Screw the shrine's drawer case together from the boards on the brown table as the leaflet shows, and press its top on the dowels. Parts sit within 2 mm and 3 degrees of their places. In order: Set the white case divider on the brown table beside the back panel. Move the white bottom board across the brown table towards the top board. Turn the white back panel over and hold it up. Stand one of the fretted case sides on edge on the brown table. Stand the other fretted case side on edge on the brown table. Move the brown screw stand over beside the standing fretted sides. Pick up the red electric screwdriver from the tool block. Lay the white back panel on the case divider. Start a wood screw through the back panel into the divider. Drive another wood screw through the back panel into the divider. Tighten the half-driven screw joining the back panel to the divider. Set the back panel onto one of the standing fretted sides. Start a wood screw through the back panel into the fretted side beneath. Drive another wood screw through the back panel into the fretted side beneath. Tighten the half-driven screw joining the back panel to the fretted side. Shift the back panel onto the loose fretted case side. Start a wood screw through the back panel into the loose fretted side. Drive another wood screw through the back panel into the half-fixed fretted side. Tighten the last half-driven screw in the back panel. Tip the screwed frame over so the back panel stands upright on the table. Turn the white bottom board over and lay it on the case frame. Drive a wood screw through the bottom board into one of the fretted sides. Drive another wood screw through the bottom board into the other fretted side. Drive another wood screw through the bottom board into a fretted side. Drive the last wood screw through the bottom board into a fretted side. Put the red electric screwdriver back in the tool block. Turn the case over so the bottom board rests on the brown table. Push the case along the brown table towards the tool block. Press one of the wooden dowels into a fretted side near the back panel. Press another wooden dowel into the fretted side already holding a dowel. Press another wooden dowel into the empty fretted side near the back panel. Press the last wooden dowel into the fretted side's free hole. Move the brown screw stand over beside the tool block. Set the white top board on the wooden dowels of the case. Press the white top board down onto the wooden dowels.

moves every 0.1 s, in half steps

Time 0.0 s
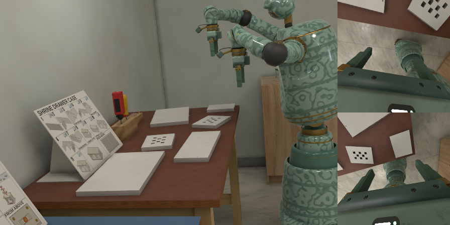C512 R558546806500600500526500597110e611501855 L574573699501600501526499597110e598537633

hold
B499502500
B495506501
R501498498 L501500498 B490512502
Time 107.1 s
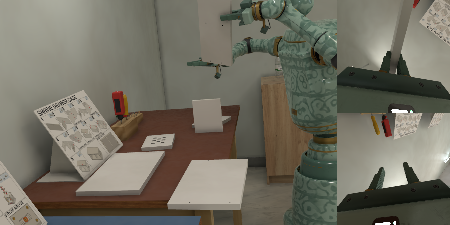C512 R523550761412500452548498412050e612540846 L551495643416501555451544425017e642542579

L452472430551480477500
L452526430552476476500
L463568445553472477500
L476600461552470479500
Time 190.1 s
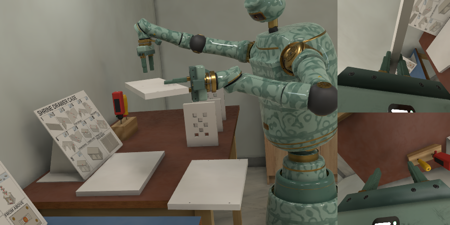C512 R466553760500600500465500406072e535526764 L492549568400500495500600500017e604562529

B525511523
B525510522
B524509521
B523509520
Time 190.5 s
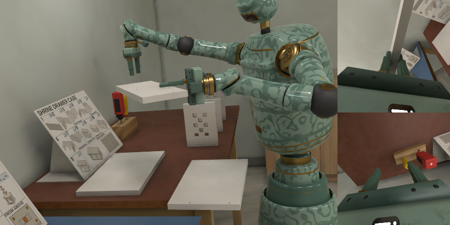C512 R453553745500600500470500404072e519526752 L489549555401500490500600500017e603562522

B521509520
B520508518
B518507516
B516506515
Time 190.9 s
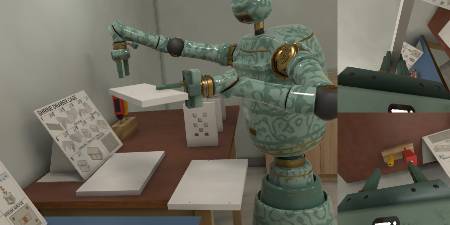C512 R441553731500600500476500403072e507526741 L487549543401500484500600500017e603562516

B514506513
B512505510
B510504508
B507503507
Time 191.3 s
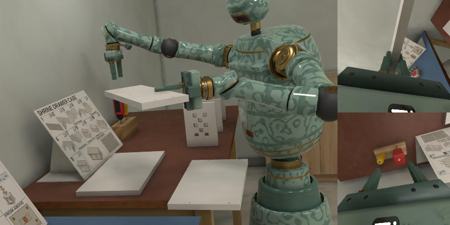C512 R433553721500600500479500402072e500526735 L486549535402500481500600500017e603562512

B504502504
hold
hold
hold
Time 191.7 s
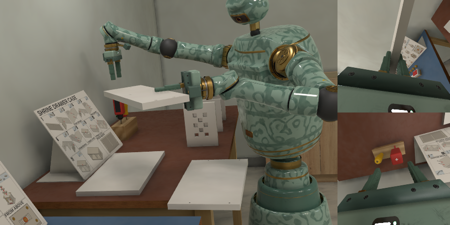C512 R432553720500600500479500402072e498526733 L487549535402500480500600500017e603562512

hold
hold
R501506498 L502496501
R500518497
R498532496
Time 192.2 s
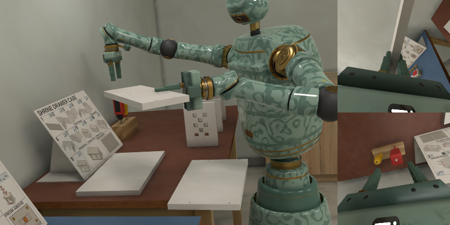C512 R432555720500600500479500402072e498527733 L487549535402500480500600500017e603562512

R498542493
R500538494502498501500
R501524496
R500510497
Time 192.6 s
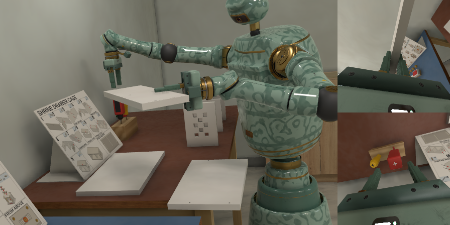C512 R432563719500600501480501402072e498532735 L486549535402500480500600500017e603562512

hold
hold
hold
R501506498
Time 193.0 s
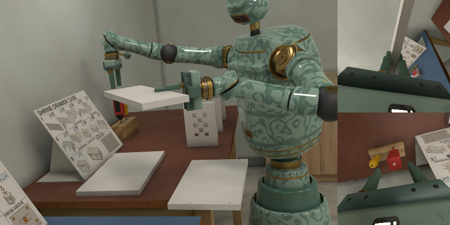C512 R431563718500600500480500402072e498533735 L487549535402500480500600500017e603562512

R501518496
R502534494
R501548496
R501560498
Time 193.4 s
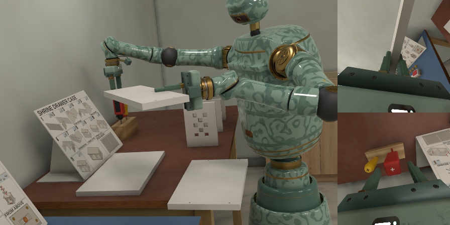C512 R431572717500600500480500402072e498537736 L487549535402500480500600500017e603562512

R502562501
R502562501
R502560501
R502548501
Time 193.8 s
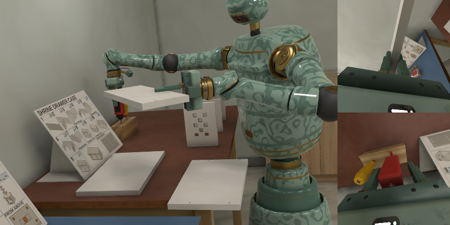C512 R431583717500600500480500402072e499544738 L487549535402500480500600500017e603562512

R502530501
R503514500
hold
R502498501
hold
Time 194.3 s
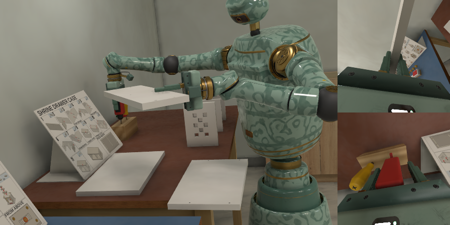C512 R431588717500600500480500402072e499547739 L487549535402500480500600500017e603562512

R502498501500498500460
R503498500500498500460
R503498500500500500460
R501498498500502500460
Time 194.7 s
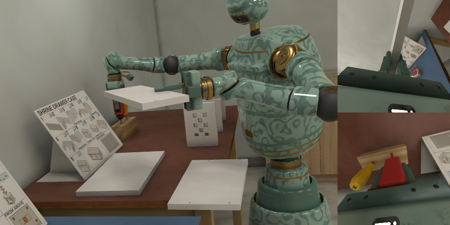C512 R431588717500600501481501402042e499547739 L487549535402500480500600500017e603562512

R501498498500500500490
R500498500497500500490
R502498501497500500490
hold
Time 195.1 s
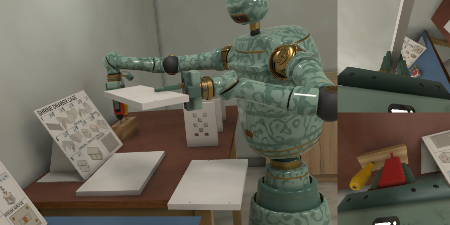C512 R431588717500600500480500402042e499547739 L486549535402500480500600500017e603562512

hold
R501498498
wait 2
R501486498
R501470498
R501442498
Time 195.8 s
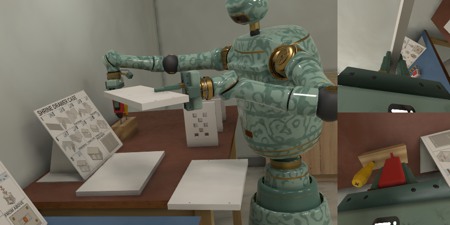C512 R431586717500600500480500402042e499545739 L486549535402500480500600500017e603562512

R503422500
R503408500
R504410501500502500500
R515428497500512500500
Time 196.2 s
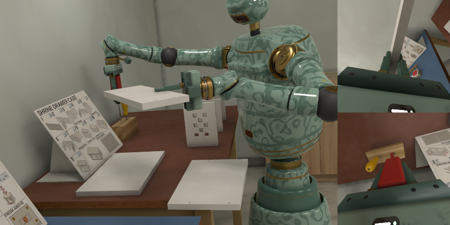C512 R432567717500600500479500402042e498536736 L486549535402500480500600500017e603562512

R531454497500524500500
R555490497500542500500
R572518496500558500500
R585536493500566500500
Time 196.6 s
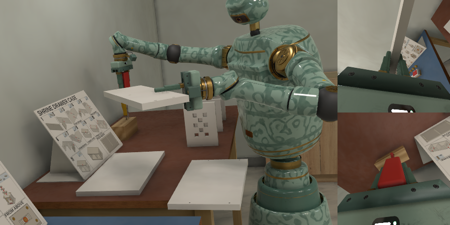C512 R443566716499600501448500415042e504534746 L486549535402500480500600500017e603562512

R587540493498568499500
R589540491498568499500
R587540493498568499500
R586538492498566499500
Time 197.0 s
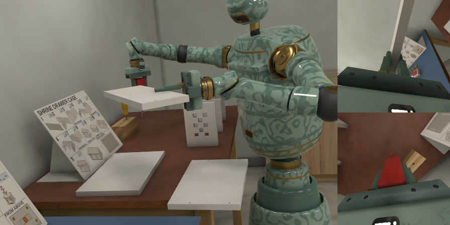C512 R461575714499600500414499450042e514536759 L486549535402500480500600500017e603562512

R580536492498560499500
R560526494500546497500
R539518497500530497500
R520508498500516500500
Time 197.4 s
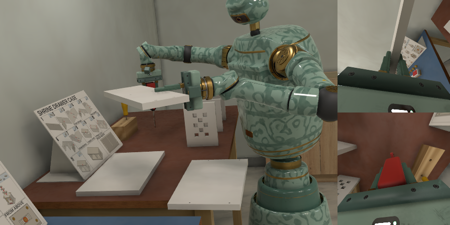C512 R472581713500600500403500477042e521538765 L486549535402500480500600500017e603562512

R507502501500506500500
hold
hold
R503496500
